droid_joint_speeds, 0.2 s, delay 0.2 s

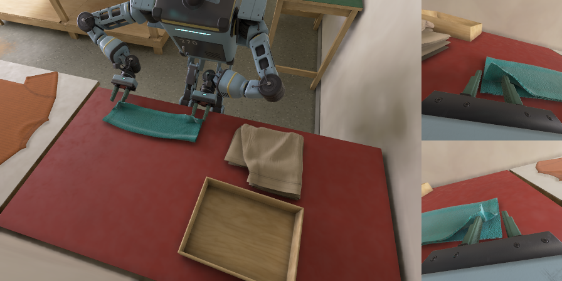R joints 90 73 -95 139 -25 -68 100, 503 -292 36, 97 1 -25, 1 -100 1, 44. L joints 108 32 -115 134 -15 -104 107, 492 119 33, 97 0 -24, 0 -100 -1, 45. Torso joints 324. Base. Camera 1073 349 833, -50 -15 -85, -28 96 0

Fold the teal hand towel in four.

[0.25, 0.41, 0.09, 0.05, 0.60, 0.74, -0.41, 0.57, 0.08, 0.18, 0.24, 0.21, 0.47, 0.07, -0.10, 0.59, 0.000, 0.000, 0.000, 0.00]
